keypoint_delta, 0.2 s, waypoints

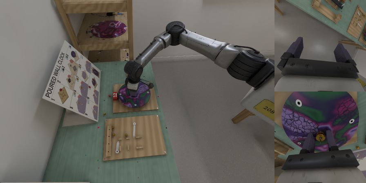R -15 611 486, 0 100 0, -21 0 -98, 36. L 404 384 -182, -59 81 2, -31 -25 92, 94. Base. Camera 659, 0 79 62, 100 -1 0

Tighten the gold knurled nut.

R500500500471500499529500501 L500500500 B500500500
